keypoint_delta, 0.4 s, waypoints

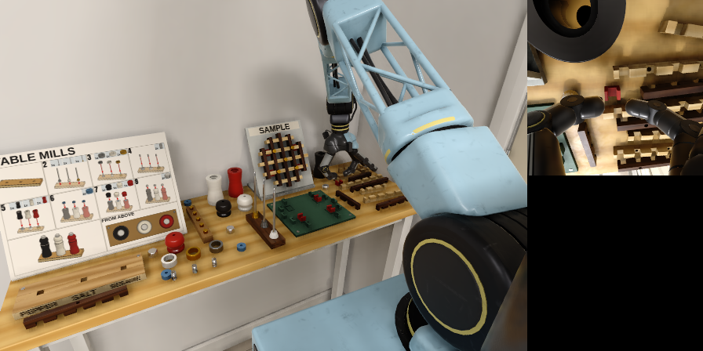R 279 512 1020, 10 99 -1, 94 -9 34, 25, tips 0 -25 157, 30 124 157, 0 23 160, -30 125 157. Base. Camera 547, 0 44 90, 100 1 0

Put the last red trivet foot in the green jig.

R499518499505499505496499501t500500500i500500500m500500500r500500500 B500500500
